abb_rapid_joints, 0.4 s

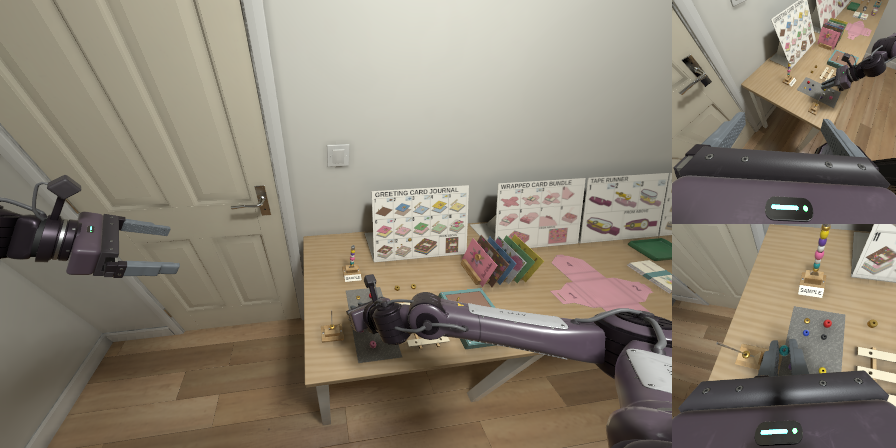R joints 48 57 -83 118 -22 -50 -86, 489 -126 117, 63 17 -75, 26 -96 0, 14. L joints 53 86 -34 110 -62 32 -116, 497 277 419, 39 -68 -62, -88 -47 -5, 110. Torso joints 813. Base. Camera 139 -11 735, 77 -11 -63, -14 -99 0
T_ROB_R: MoveAbsJ [48.2,56.7,-83.2,118.0,-22.3,-49.6,-85.7], vmax, fine, tool0;
T_ROB_R: g_MoveTo 14.4;
T_ROB_L: MoveAbsJ [52.9,86.2,-33.5,110.3,-62.2,31.7,-115.7], vmax, fine, tool0;
T_ROB_L: g_MoveTo 110.0;
Set_torso [812.6];
Set_base [0.0,0.0,0.0];

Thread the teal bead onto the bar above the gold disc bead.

T_ROB_R: MoveAbsJ [51.4,48.7,-77.1,121.6,-41.1,-52.4,-75.7], vmax, fine, tool0;
T_ROB_R: g_MoveTo 0.0;
T_ROB_L: MoveAbsJ [52.9,86.1,-33.5,110.2,-62.4,31.6,-115.8], vmax, fine, tool0;
Set_base [0.1,-0.1,0.0];
